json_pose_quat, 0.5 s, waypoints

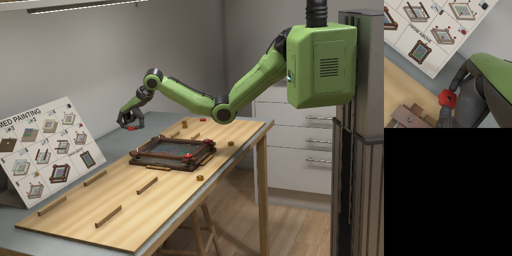R 660 -308 134, 0 0 -100, 90 -43 0, 16, tips 17 25 107, 17 67 108, 6 45 64, -10 42 58. Base. Camera 558 1365 648, -7 -95 -30, -99 10 -7
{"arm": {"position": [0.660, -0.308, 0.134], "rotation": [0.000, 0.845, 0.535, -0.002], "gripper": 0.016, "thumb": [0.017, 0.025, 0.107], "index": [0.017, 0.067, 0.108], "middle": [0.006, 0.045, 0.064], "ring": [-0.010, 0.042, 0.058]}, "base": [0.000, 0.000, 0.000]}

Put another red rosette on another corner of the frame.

{"arm": {"rotation": [0.000, 0.845, 0.535, -0.001], "gripper": 0.001, "thumb": [0.017, 0.027, 0.105], "index": [0.017, 0.063, 0.106], "middle": [0.006, 0.045, 0.065], "ring": [-0.010, 0.040, 0.059]}, "base": [-0.033, 0.002, -0.153]}
